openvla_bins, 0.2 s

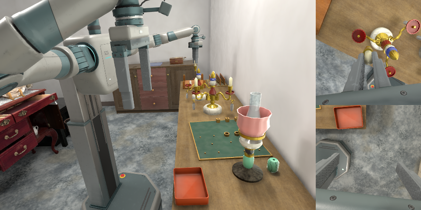R -50 -29 493, 9 93 37, -26 38 -89, 128. L 324 -374 1621, 7 94 33, 51 25 -83, 16. Base. Camera 594, -9 -92 -37

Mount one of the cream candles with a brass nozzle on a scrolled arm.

128 128 128 128 128 128 255 133 134 147 128 128 128 1 128 128 128
